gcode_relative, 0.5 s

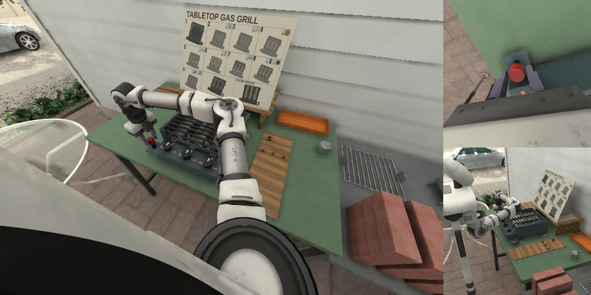R 529 513 933, 1 0 -100, 99 -12 1, 38. Base. Head 24 50. Camera 240 31 1426, 59 26 -77, 41 -91 0

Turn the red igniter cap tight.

G91 G1 X0.0 Y-0.2 Z0.1 A0.1 B0.4 C52.7 S38.3
